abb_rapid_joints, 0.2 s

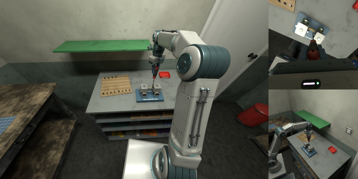R joints 0 25 14 77 -8 82 151, 584 81 287, -4 -4 -100, 68 -73 0, 31. Torso joints 510. Camera 3 161 672, 69 9 -72, 13 -99 0
MoveAbsJ [0.1,24.8,14.1,77.1,-7.7,81.9,151.0], vmax, fine, tool0;
g_MoveTo 31.3;
Set_torso [509.8];

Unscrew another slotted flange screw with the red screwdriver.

MoveAbsJ [2.7,24.0,18.6,78.9,-10.5,80.2,124.4], vmax, fine, tool0;
g_MoveTo 22.6;
